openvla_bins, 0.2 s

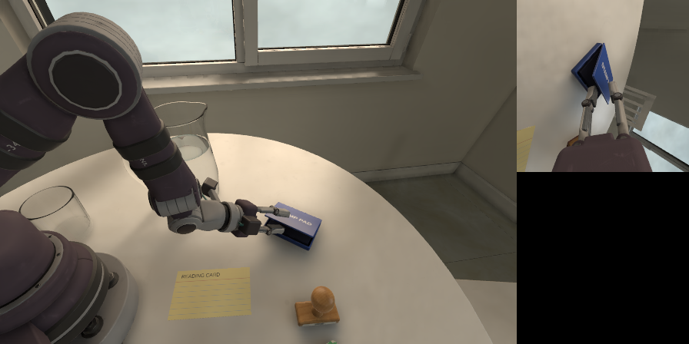R 38 92 426, 72 19 67, 33 -94 -8, 20. Camera 395, 0 -76 -65

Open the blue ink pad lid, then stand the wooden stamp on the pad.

132 125 129 128 128 128 56
